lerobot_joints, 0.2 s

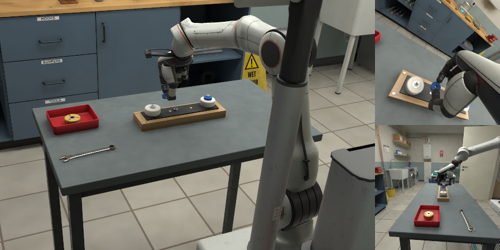R joints -9 9 99 -30 43 17, 686 80 96, 0 -2 -100, 99 -14 0, 10, tips 25 44 155, 25 86 157, 9 64 89, -14 61 80, -31 59 72. Torso joints 376. Camera -654 622 791, 79 -37 -49, -39 -92 6
{"j1.pos": -9.4, "j2.pos": 9.1, "j3.pos": 99.2, "j4.pos": -29.5, "j5.pos": 43.5, "j6.pos": 16.8, "grip.pos": 7, "thumb_x.pos": 24.7, "thumb_y.pos": 43.6, "thumb_z.pos": 155.0, "index_x.pos": 25.2, "index_y.pos": 86.1, "index_z.pos": 156.8, "middle_x.pos": 9.2, "middle_y.pos": 63.9, "middle_z.pos": 88.6, "ring_x.pos": -14.2, "ring_y.pos": 60.7, "ring_z.pos": 79.5, "little_x.pos": -31.1, "little_y.pos": 59.1, "little_z.pos": 72.3, "t1.pos": 376.3}

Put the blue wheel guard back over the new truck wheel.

{"j1.pos": -11.7, "j2.pos": 10.0, "j3.pos": 98.5, "j4.pos": -24.5, "j5.pos": 41.8, "j6.pos": 10.9, "grip.pos": 0, "thumb_x.pos": 24.9, "thumb_y.pos": 48.0, "thumb_z.pos": 153.3, "index_x.pos": 25.6, "index_y.pos": 82.1, "index_z.pos": 155.5, "middle_x.pos": 9.2, "middle_y.pos": 63.6, "middle_z.pos": 88.8, "ring_x.pos": -14.6, "ring_y.pos": 60.5, "ring_z.pos": 79.5, "little_x.pos": -30.3, "little_y.pos": 58.7, "little_z.pos": 72.8, "t1.pos": 376.3}
